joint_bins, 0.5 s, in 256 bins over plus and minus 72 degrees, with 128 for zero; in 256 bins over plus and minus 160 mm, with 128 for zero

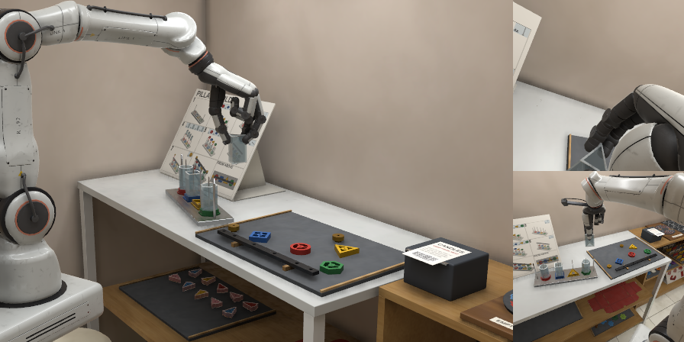R joints 15 -5 102 -42 60 26, 578 -203 1019, 2 -4 -100, 69 -73 4, 23, tips 21 42 177, 34 85 179, 9 89 178, -14 60 80, -31 60 72. Torso joints 340. Base. Camera -880 -1125 1350, 84 49 -24, 51 -86 0

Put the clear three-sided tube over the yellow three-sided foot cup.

108 124 136 123 127 139 16 128 128 128 128 128 128 128 128 128 128 128 128 128 128 128 128 128 128 128
